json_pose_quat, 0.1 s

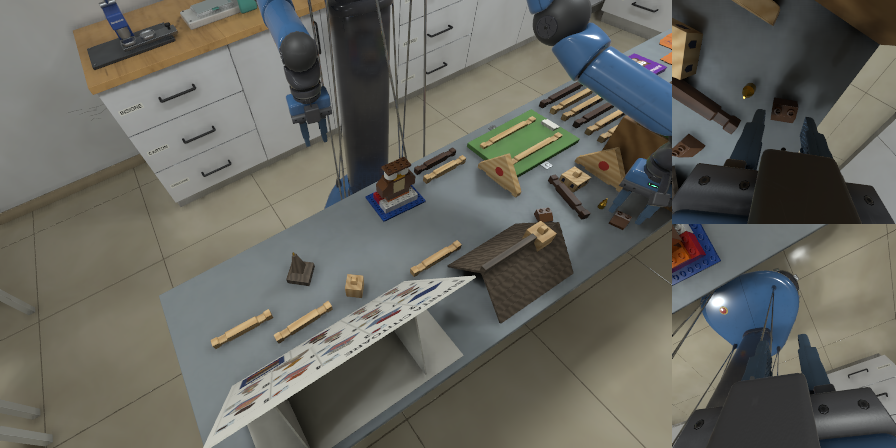R 166 -212 152, 0 0 -100, 0 -100 0, 34. L 553 412 45, 0 0 -100, 85 53 0, 44. Base. Camera 892 -285 750, -60 7 -80, 26 96 -11
{"right": {"position": [0.166, -0.212, 0.152], "rotation": [0.000, -1.000, 0.000, -0.001], "gripper": 0.034}, "left": {"position": [0.553, 0.412, 0.045], "rotation": [0.001, 0.487, 0.873, -0.002], "gripper": 0.044}, "base": [0.000, 0.000, 0.000]}

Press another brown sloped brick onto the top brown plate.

{"right": {"position": [0.166, -0.213, 0.152]}, "left": {"position": [0.553, 0.412, 0.033], "rotation": [-0.001, 0.483, 0.875, 0.002]}}
